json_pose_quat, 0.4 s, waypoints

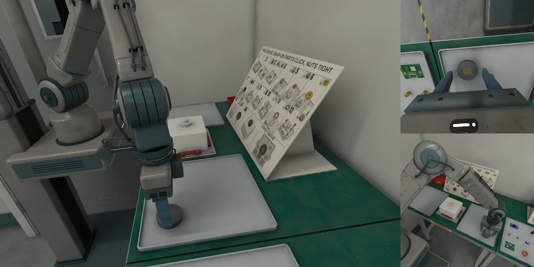R 385 -414 41, 0 0 -100, -1 100 0, 70. Base. Camera 447 -750 376, 6 88 -47, 99 -11 -9
{"arm": {"position": [0.385, -0.414, 0.041], "rotation": [0.002, -0.007, 1.000, -0.002], "gripper": 0.070}, "base": [0.000, 0.000, 0.000]}

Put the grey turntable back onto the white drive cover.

{"arm": {"position": [0.385, -0.414, 0.024], "rotation": [0.004, -0.006, 1.000, -0.001]}, "base": [0.000, 0.000, 0.001]}
